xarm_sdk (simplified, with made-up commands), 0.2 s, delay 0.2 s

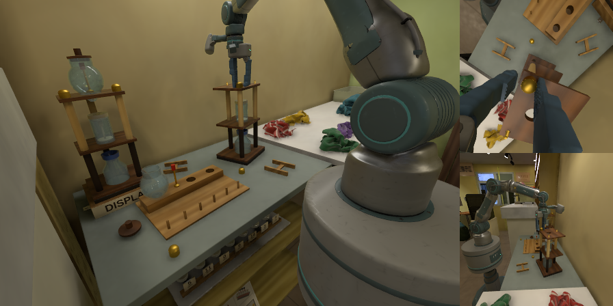R 627 100 354, -1 2 -100, 71 71 0, 35. Base. Camera -227 411 453, 87 -27 -41, -32 -95 -6
arm.set_servo_cartesian([627.0, 100.2, 354.2, 179.9, -1.1, 135.0])
arm.set_gripper_position(333)
base.move(0.0, 0.0, 0.0)

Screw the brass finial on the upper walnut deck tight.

arm.set_servo_cartesian([627.3, 101.7, 360.5, 179.9, -1.2, 134.8])
base.move(0.1, 0.0, 0.0)
